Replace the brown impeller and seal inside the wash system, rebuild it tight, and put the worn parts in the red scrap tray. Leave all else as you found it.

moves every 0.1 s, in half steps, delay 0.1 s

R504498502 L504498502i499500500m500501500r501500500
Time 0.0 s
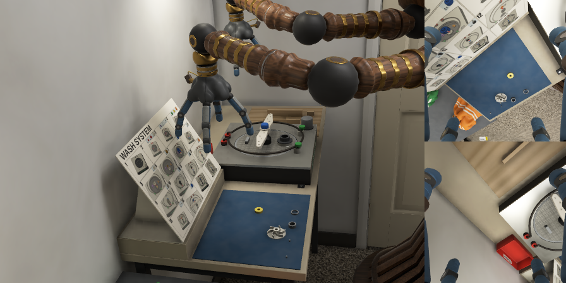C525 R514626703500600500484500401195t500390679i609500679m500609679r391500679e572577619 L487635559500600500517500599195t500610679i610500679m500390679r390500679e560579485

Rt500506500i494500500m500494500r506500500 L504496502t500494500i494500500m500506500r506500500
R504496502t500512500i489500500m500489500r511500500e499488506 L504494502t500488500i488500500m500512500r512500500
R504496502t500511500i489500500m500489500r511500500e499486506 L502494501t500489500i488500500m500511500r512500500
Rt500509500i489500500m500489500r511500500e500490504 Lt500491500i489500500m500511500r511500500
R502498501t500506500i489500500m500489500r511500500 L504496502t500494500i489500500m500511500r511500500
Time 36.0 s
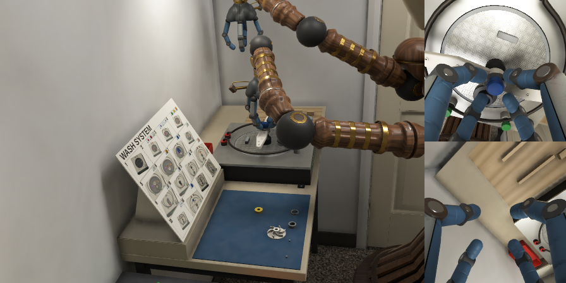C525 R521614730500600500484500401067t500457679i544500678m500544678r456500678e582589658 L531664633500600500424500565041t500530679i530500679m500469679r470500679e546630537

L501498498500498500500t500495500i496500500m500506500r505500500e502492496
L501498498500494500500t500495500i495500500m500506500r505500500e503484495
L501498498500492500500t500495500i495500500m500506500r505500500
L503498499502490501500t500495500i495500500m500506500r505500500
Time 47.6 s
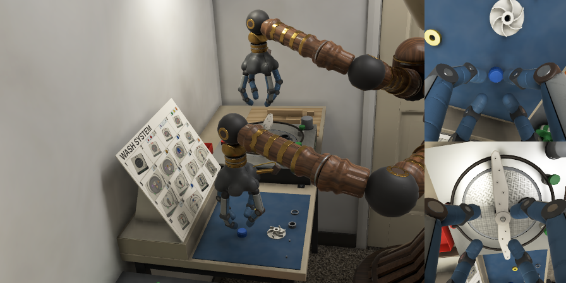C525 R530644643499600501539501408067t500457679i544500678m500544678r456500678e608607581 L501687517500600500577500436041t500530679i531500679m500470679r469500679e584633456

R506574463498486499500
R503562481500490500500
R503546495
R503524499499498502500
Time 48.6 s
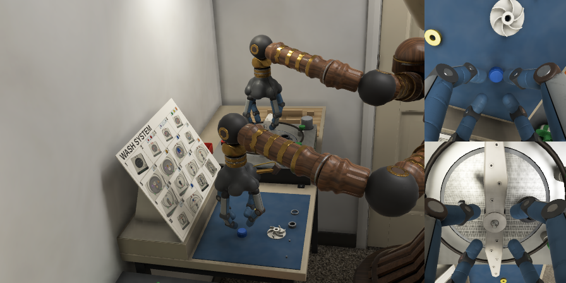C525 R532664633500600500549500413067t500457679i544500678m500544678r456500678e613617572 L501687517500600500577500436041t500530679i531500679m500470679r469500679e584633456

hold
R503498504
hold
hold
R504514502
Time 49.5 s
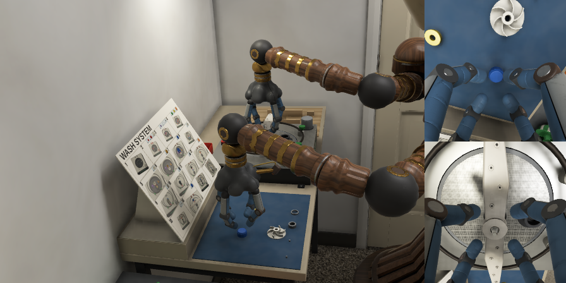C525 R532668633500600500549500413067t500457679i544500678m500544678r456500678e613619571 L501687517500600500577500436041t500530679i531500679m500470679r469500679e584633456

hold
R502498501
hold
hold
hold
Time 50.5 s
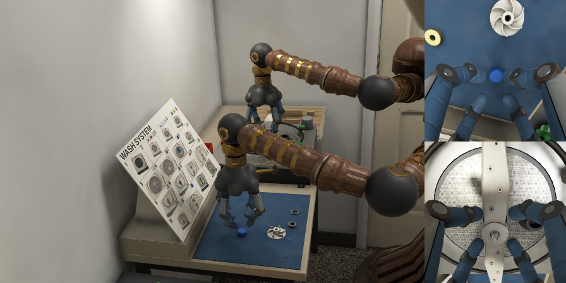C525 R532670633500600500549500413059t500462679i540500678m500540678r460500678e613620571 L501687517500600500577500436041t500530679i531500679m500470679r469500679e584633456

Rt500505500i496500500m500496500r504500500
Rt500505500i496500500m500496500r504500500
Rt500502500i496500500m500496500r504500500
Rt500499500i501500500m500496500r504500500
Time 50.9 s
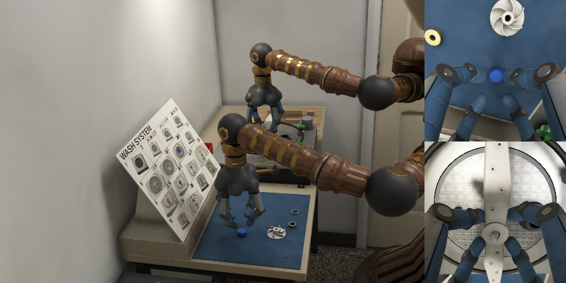C525 R532670633500600500549500413048t500467679i536500679m500535679r464500679e613620571 L501687517500600500577500436041t500530679i531500679m500470679r469500679e584633456

Ri501500500m500496500r499500500
Rt500505498i495500498m500497498r504500498
Rt500511496i486500495m500489495r512500495
Rt500516493i478500491m500481491r521501491
Rt500516493i479499490m499480490r521501490
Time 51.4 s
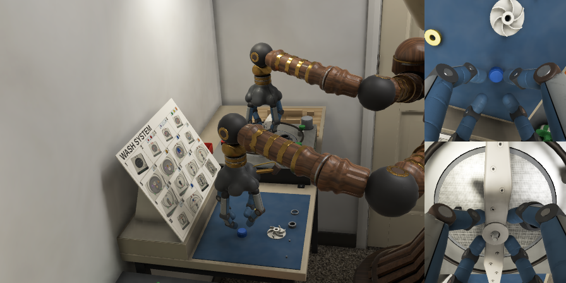C525 R531670633500600500549500413043t500469678i533502678m501531678r468499678e613620571 L501687517500600500577500436041t500530679i531500679m500470679r469500679e584633456

Ri481496491r518503492
Rt500514493i486492494m494485493r515505493
Ri488490495m493487494r515506493
Ri488489495r515507493
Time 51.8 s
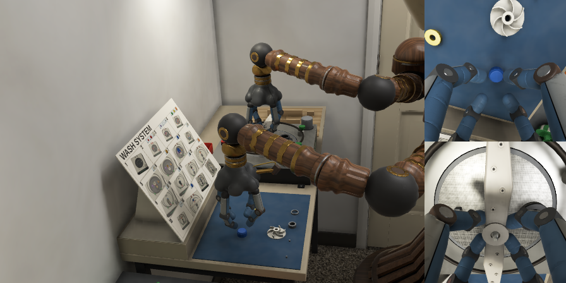C525 R531670633500600500549500413037t500470678i527505676m504527676r472496676e613620571 L501687517500600500577500436041t500530679i531500679m500470679r469500679e584633456

hold
Rt500515493i488489494m492487494r515508493
hold
R504486502i488487494m490487494
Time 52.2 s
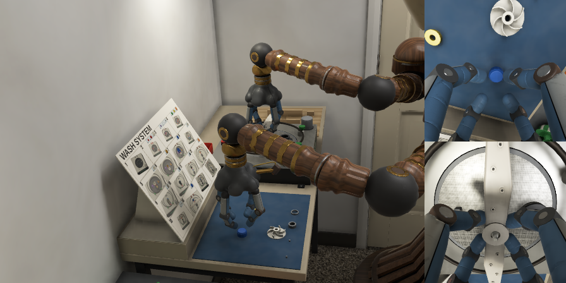C525 R531670633500600500549500413037t500470678i527505676m504527676r472497677e613620571 L501687517500600500577500436041t500530679i531500679m500470679r469500679e584633456

R504466502
R510448510i488486494r515509493
R523438526
R537442549i488484494m489487494r515510492
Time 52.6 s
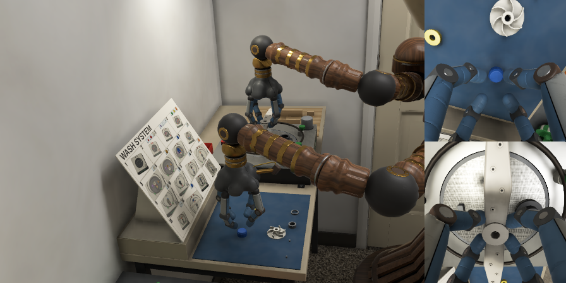C525 R533662635500600500549500413038t500470678i528505676m503527676r471497677e613617572 L501687517500600500577500436041t500530679i531500679m500470679r469500679e584633456

R551462570e488478518
R559478580m488487494r516511492e480498516
R562488583
R562494583t500515492m487487493r516512491
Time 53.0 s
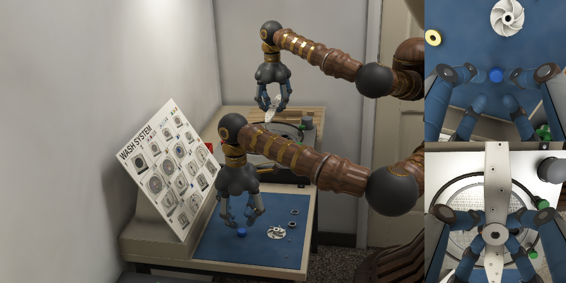C525 R542655647499600500549500413038t500470678i528504676m503528676r471497677e612612575 L501687517500600500577500436041t500530679i531500679m500470679r469500679e584633456

R564496584501498498500
R564496584
R561498585
R563500586m486487493r516513491e468492535
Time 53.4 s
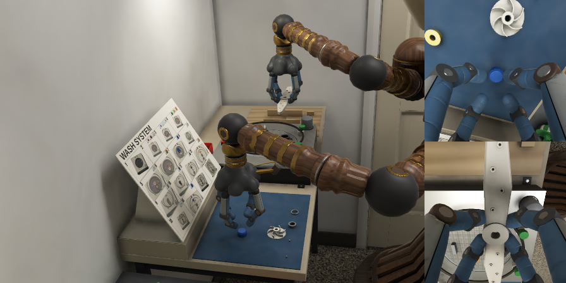C525 R557654668499600499550500413038t500470678i528505676m503528676r472497676e608607580 L501687517500600500577500436041t500530679i531500679m500470679r469500679e584633456

R563500586e461500538
R563502586e462496541
R562508583t500515492m486486493r515514492
R560516582
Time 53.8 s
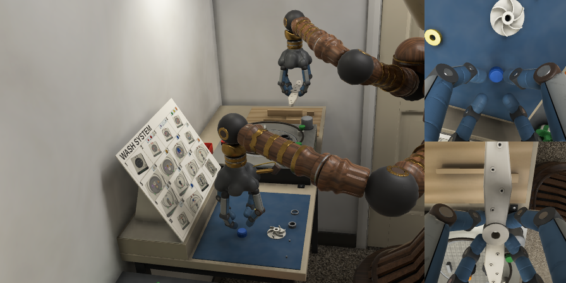C525 R568655684499600499550500413038t500470678i528505676m503528676r471498677e601604588 L501687517500600500577500436041t500530679i531500679m500470679r469500679e584633456

R559528580e462498550
R555544575e443536551
R550558568e442548548
R540572556e456538540
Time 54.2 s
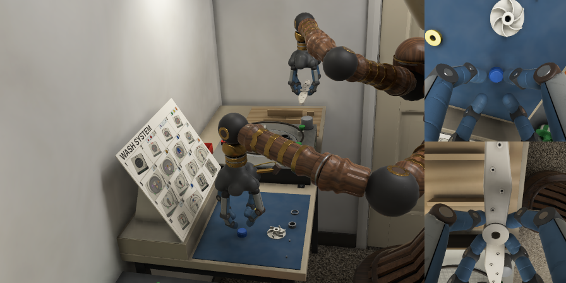C525 R581661701499600499550500413038t500470678i528505676m503528676r471498677e592604600 L502687517500600500577500436041t500530679i531500679m500470679r469500679e584633455

R532584542
R525588529
R516584517
R508572511
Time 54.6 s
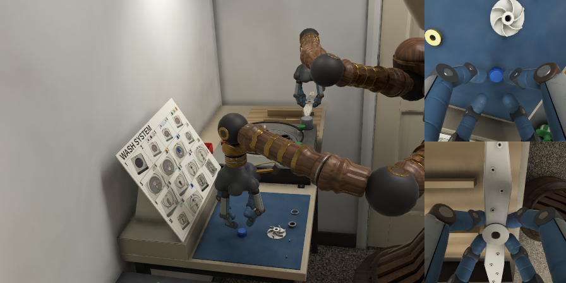C525 R588681711500600499550499413038t500470678i528505676m503528676r471498677e584611608 L501687517500600500577500436041t500530679i531500679m500470679r469500679e584633455

R504558505
R504538502
R504522502
R502510501
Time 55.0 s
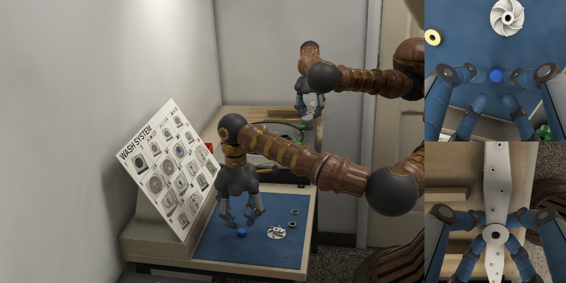C525 R589692712500600500550500413038t500470678i528505676m503528676r471498677e581617609 L501687517500600500577500436041t500530679i531500679m500470679r469500679e584633455

R502506501
hold
hold
Rt500512494i490493495m494489494r512504494
Rt500504498i497496498m496496498r504504498
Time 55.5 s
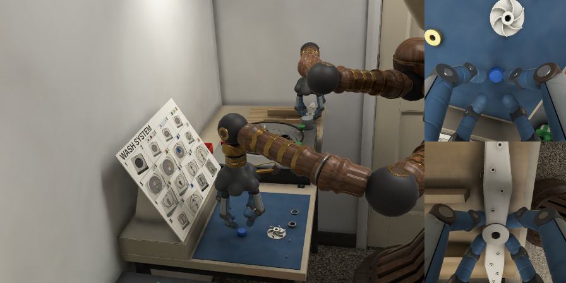C525 R589693712500600500549500413038t500471678i528505676m503528676r471498677e581618609 L501687517500600500577500436041t500530679i531500679m500470679r469500679e584633455

Rt500499500i501500500m500501500r499500500
Rt500498500i501499500
Rt500498500i502499500m499502500r498501500
Rt500498500i502498500m499502500r497501500
Rt500494500i507497501m498507501r493502501
Rt500488501i514495502m496514502r486503502
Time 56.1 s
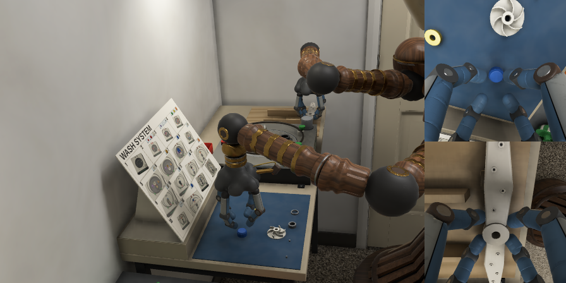C525 R588694712500600500549500413044t500467678i531506676m504531677r468497677e581618609 L501687517500600500577500436041t500530679i531500679m500470679r469500679e584633455

Rt500489501i514495502m497512502
Rt500494500i508497501m498507501r493501501
Rt500499500
Rm499501500
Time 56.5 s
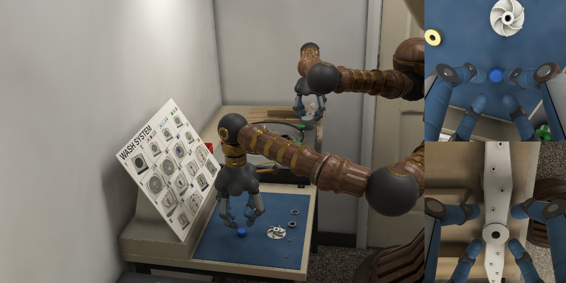C525 R588694712500600500549500413067t500456679i544501678m500543679r456500679e581618609 L501687517500600500577500436041t500530679i531500679m500470679r469500679e584633455

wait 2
R504474502 L504472505500504500500t500503500i503500500m500497500r497500500
R504446502 L506446510500510500500
R509420500 L514426525499516502500e495444518
R517404498 L520418543500518500500e498420524
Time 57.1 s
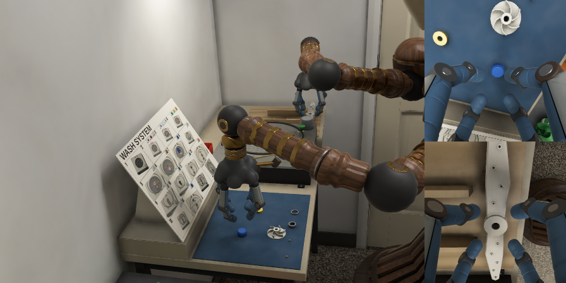C525 R589686712500600500549500413067t500457679i544501678m500544679r456500679e582615609 L502680518500600500574500433046t500533679i533500679m500467679r467500679e584631456

R534394496 L532422567500520500500e490434531
R554396493e522458496 L540436590500524500500e478462536
R576414486e504492502 L545458602500524500500e469478540
R588438484e498498504 L548474610500524500500e466484543
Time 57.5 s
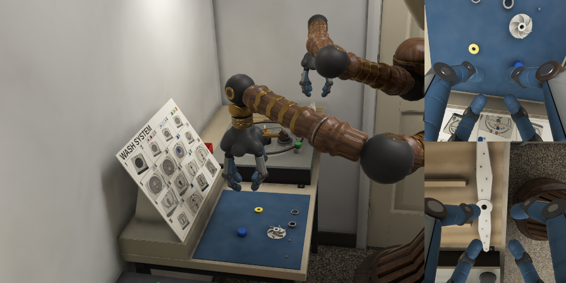C525 R598663710499600501549501413067t500457679i544501678m500544679r456500679e587604608 L509664535499600500562500421047t500533679i534500679m500467679r467500679e583616462

R581462484e506486501 L549488612501524498500e461490547
R567478489e509482500 L550492613501524498500e459494551
R540490494 L551496612501524498500e457496554
L551498612500522500500e457496559
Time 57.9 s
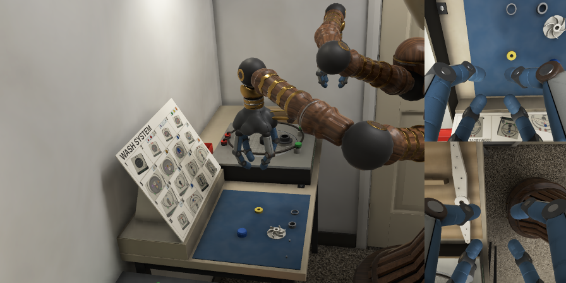C525 R613655707499600501549501413067t500457679i544501678m500544679r456500679e589601608 L519662559500600500546500411047t500533679i534500679m500467679r467500679e575613472

L549500612500522500500e456498565
L549500612501524498500e457498572
L550498613503524499500e459496576
L551498612503524499500e460498578
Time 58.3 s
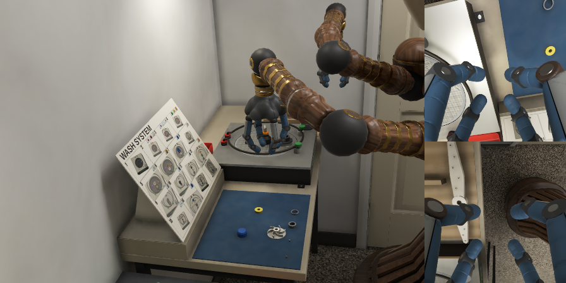C525 R613655707500600500549500413067t500457679i544501678m500544679r456500679e589601608 L528662580500600499532499405047t500533679i534500679m500467679r467500679e566611486

L551498612502524501500e461498586
L550502611500524500500e464500592
L549506608501522498500e469502592
R504500502 L547510602503520499500e472506590
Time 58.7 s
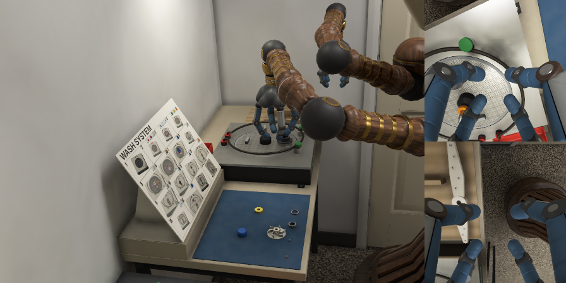C525 R614655707500600500549500413067t500457679i544501678m500544679r456500679e589601608 L540663608500600499512499401047t500533679i534500679m500467679r467500679e558609505

L541516588502518501500e478508579
L534522573502516501500e483512566
L524526549502512501500
L514528528
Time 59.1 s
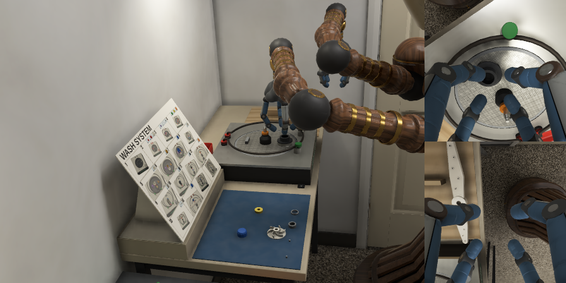C525 R614656707500600500549500413067t500457679i544501678m500544679r456500679e589600608 L548667626500600499499499400047t500533679i534500679m500467679r467500679e553610523

L506518510503502499500
L504504502
L503498499
hold
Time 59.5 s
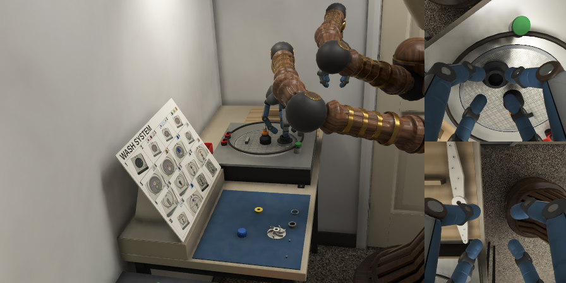C525 R614655707500600500549500413067t500457679i544501678m500544679r456500679e589600608 L549670629500600500497500400047t500533679i534500679m500467679r467500679e552612526

hold
hold
hold
L501500498
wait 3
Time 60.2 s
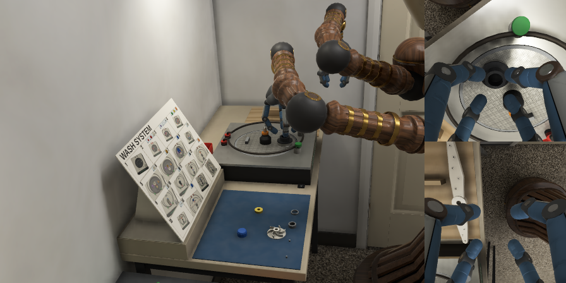C525 R614655707500600500549500413067t500457679i544501678m500544679r456500679e589600608 L549670628500600500497500400047t500533679i534500679m500467679r467500679e552613525

L503514499
L503530499
L503532499
L502522501
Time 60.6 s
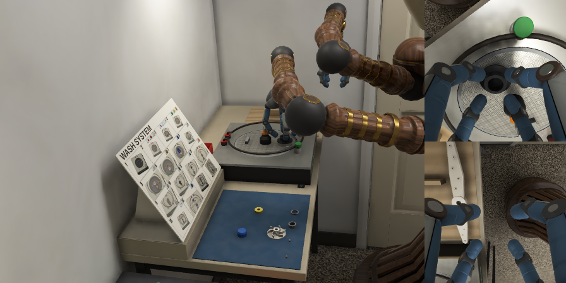C525 R614655707500600500549500413067t500457679i544501678m500544679r456500679e589600608 L549675628500600500497500400047t500533679i534500679m500467679r467500679e551615525

L502512501
hold
L503498499
hold
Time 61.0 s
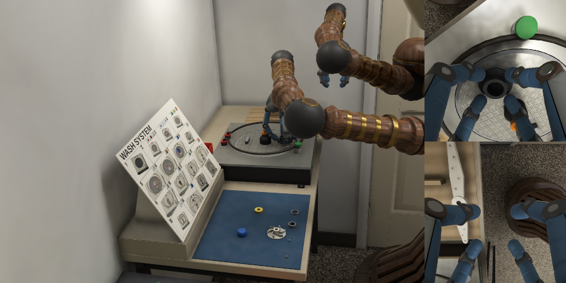C525 R614655707500600500549500413067t500457679i544501678m500544679r456500679e589600608 L549677628500600500497500400047t500533679i534500679m500467679r467500679e550617525

Lt500498500i497500500m500503500r503500500
Lt500496500i495500500m500505500r505500500
Lt500496500
Lt500496500i495500500m500505500r505500500
Lt500496500i495500500m500505500r505500500
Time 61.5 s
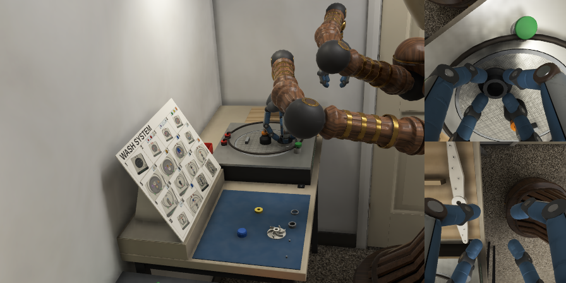C525 R614655707500600500549500413067t500457679i544501678m500544679r456500679e589600608 L549677628500600500497500400039t500529679i529500679m500471679r471500679e550617525

Lt500496500i495500500m500505500r505500500
Lt500501500i494500500m500502500r501500500
Lt500493496i489500494m500511494r512500494
Lt500485492i478500487m500523487r523500487
Lt500481490i473500483m500527484r528500483
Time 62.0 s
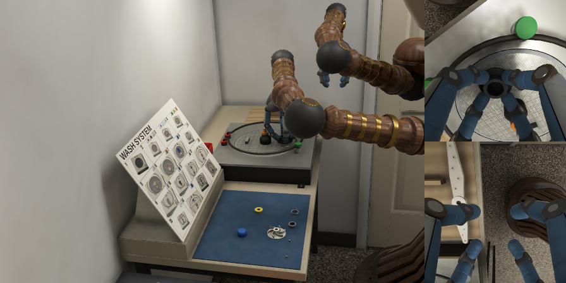C525 R614655707500600500549500413067t500457679i544501678m500544679r456500679e589600608 L549677628500600500497500400035t500528679i526500680m500473680r473500680e550616525

L503498499499498502500t500486493i479500488m500521488r522500488
L503498499499486502500e504488502
L502498501500472500500
L502498501500448500500t500486492i477499487m499523487r523501487
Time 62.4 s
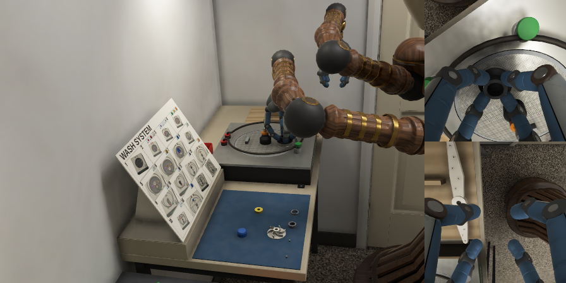C525 R614655707500600500549500413067t500457679i544501678m500544679r456500679e589600608 L549677628500600500502500400031t500525678i525500678m501475678r475499678e551615525

L503496499500424500500t500483491i474497484m497525485r525502485e509474500
L504496500500414500500t500481489i470496482m495528483r528504483
L504498500502414501500t500480489i469496481m495529482r529504482e512470499
L503496499502414501500t500483491i472497484m496527485r526503485
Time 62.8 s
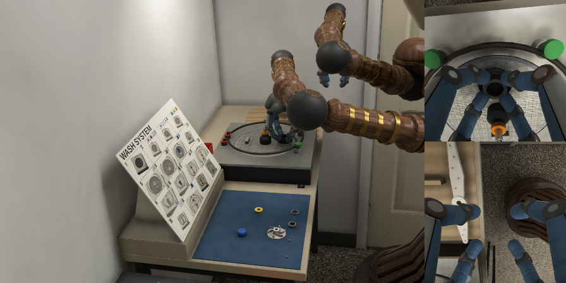C525 R614655707500600500549500413067t500457679i544501678m500544679r456500679e589600608 L549677628500600499550499413030t500525678i525501678m502475678r475499678e553610525

L503498499500420500500t500481489i470499482m498529482r530502482e498504499
L502498501500450500500e490522502
Lm499530482
Lm499529482
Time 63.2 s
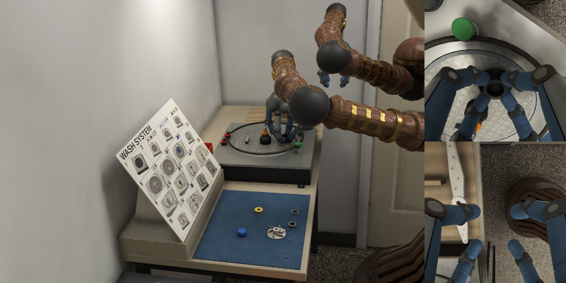C525 R614655707500600500549500413067t500457679i544501678m500544679r456500679e589600608 L549677628500600500587500451030t500525678i525500678m500475678r475500678e553608525

hold
L503498499500500500500t500485492i477499487m499523487r523501487
Lt500495497i492500496m500508496r508500496
Lt500501500i501500500m500499500r499500500
Lt500501500i501500500m500499500r499500500
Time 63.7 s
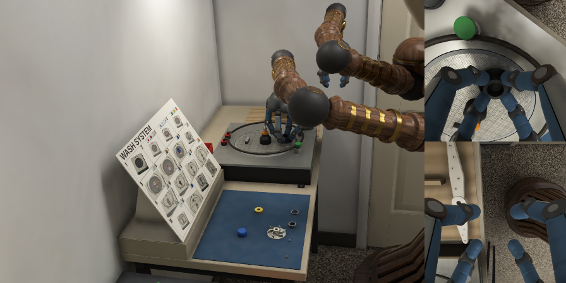C525 R614656707500600500549500413067t500457679i544501678m500544679r456500679e589600608 L549677628500600500588500452031t500525678i525500678m500475678r474500678e553609525

Lt500502500i501500500m500499500r499500500
Lt500502500i502500500m500499500r499500500
Lt500503499i503500499m500497499r497500499
Lt500502500
Lt500501500i502500500
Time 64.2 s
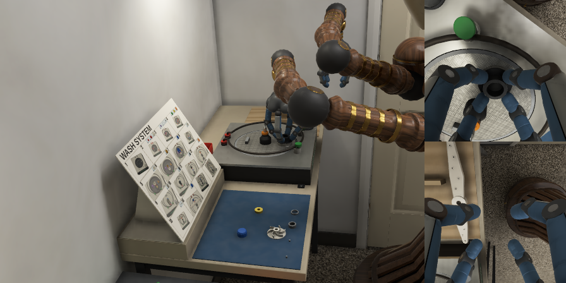C525 R614655707500600500549500413067t500457679i544501678m500544679r456500679e589600608 L549677628500600500588500452037t500529678i528500678m500472678r472500679e553609525

Lt500501501i503500501m500498501r498500501
L502498501500502500500t500501501m500498501r498500501
L502498501500516500500t500502501
L502498501500534500500
L503500499500556500500
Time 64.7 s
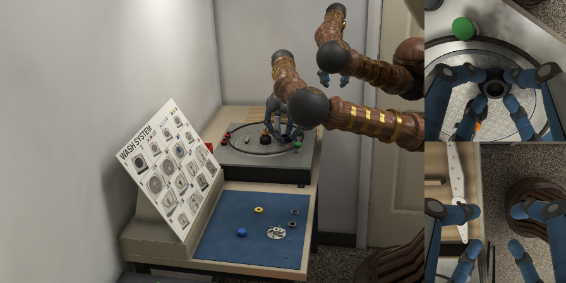C525 R614655707500600500549500413067t500457679i544501678m500544679r456500679e589600608 L549677628500600500585500448043t500531679i531500679m500469678r469500679e553609525

L503500499500574500500e490528502
L502498501500580500500
L502498501499582502500
L503500499499582502500e491530504
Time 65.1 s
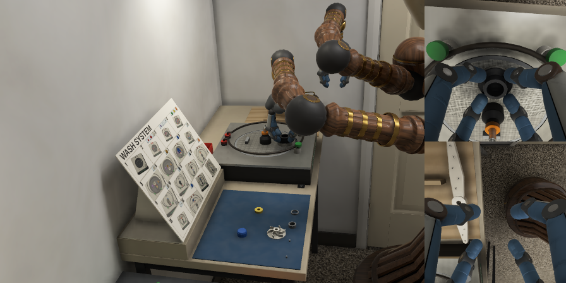C525 R614655707500600500549500413067t500457679i544501678m500544679r456500679e589600608 L549677628500600500548500413044t500532679i532500679m500469679r468500679e551615525

L503498499500574500500
L503498499500546500500
hold
hold
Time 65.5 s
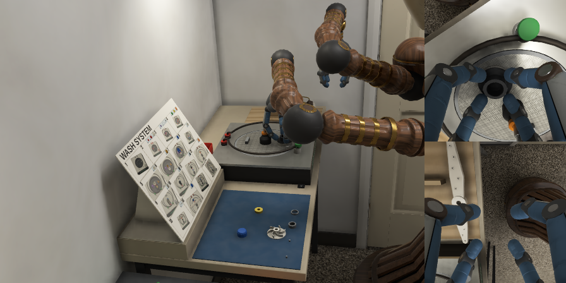C525 R614655707500600500549500413067t500457679i544501678m500544679r456500679e589600608 L549677628500600500499500400044t500532679i532500679m500469679r468500679e549621525

hold
L502498501t500495500i495500500m500504500r505500500
hold
Lt500495500i495500500m500505500r505500500
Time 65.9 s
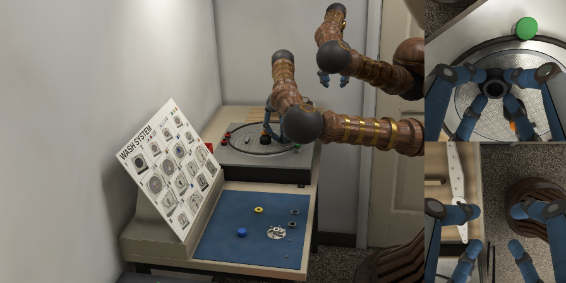C525 R614655707500600500549500413067t500457679i544501678m500544679r456500679e589600608 L549677628500600500499500400040t500530679i530500679m500470679r470500679e549621525

Lt500495500i495500500m500505500r505500500
Lt500499500i499500500m500505500r505500500
Lt500496498i494501497m500506497r506500497
Lt500488493i482501490m500517490r518500490
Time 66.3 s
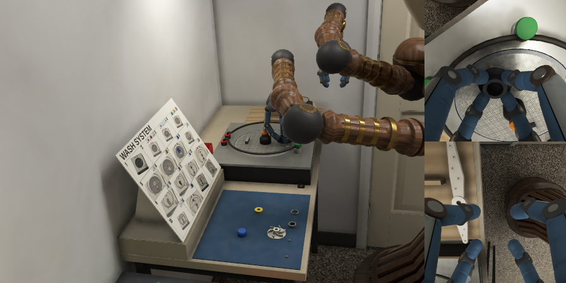C525 R614655707500600500549500413067t500457679i544501678m500544679r456500679e589600608 L549676628500600500499500400034t500527679i527500680m500473680r474500680e549621525

Lt500480489i471500483m500527483r528500483
L504498500500494500500t500479488i469500481m500530482r530500481
L504496502500480500500m500529483e503490499
L504496502500460500500
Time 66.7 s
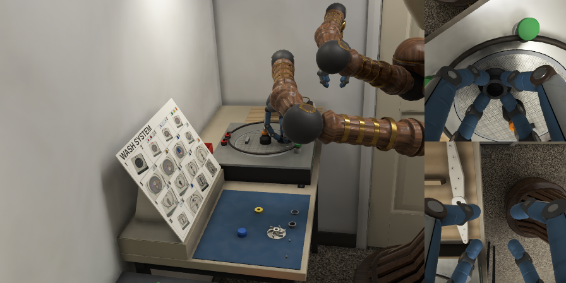C525 R614655707500600500549500413067t500457679i544501678m500544679r456500679e589600608 L549677628500600500501500400030t500525678i525500678m500475678r475500678e549621526

L504496502500436500500
L502496501500420500500i471500482e508474498
L502498501500416500500
L504498502500416500500e510470498
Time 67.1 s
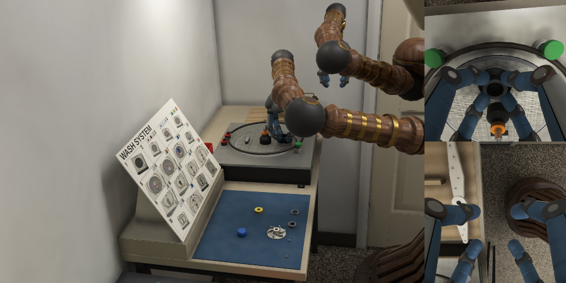C525 R614655707500600500549500413067t500457679i544501678m500544679r456500679e589600608 L549677628500600500544500410030t500525678i525500678m500475678r475500678e551616525

L503498499502416501500
L503496499502434501500
L501492498500470500500
L500492500500494500500
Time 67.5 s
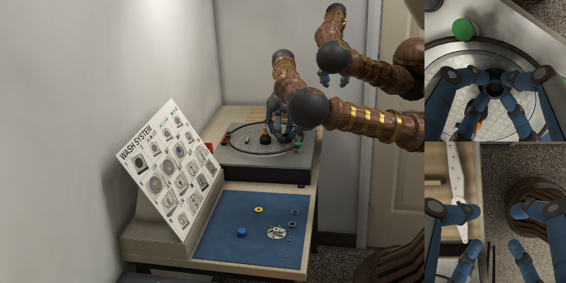C525 R614655707500600500549500413067t500457679i544501678m500544679r456500679e589600608 L549676628500600500587500450030t500525678i525500678m500475678r475500678e553609525

hold
hold
hold
L503476499e496510503
L503450499e494514503
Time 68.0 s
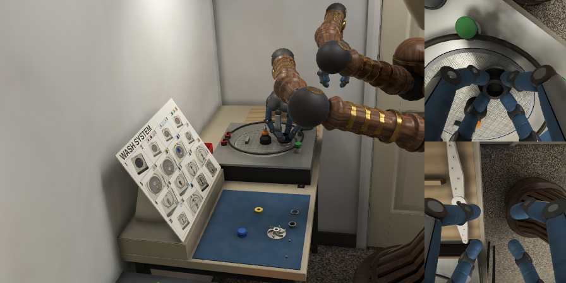C525 R614655707500600500549500413067t500457679i544501678m500544679r456500679e589600608 L549676628500600500588500452030t500525678i525500678m500475678r475500678e553609525

L500428496
L493418483
L474430447
L452454411e516494427
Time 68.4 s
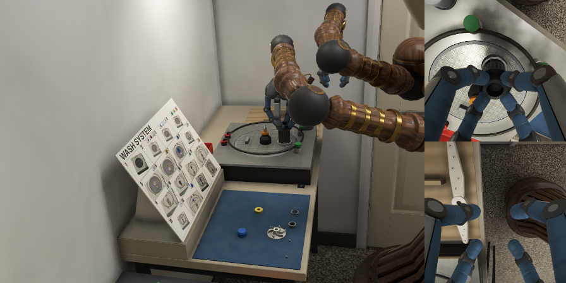C525 R614655707500600500549500413067t500457679i544501678m500544679r456500679e589600608 L549664628500600500588500452030t500525678i525500678m500475678r475500678e554607524

L442476392e518506412
L441486389e519514413
L441494389498502499500e527504415
L442496392e532500419
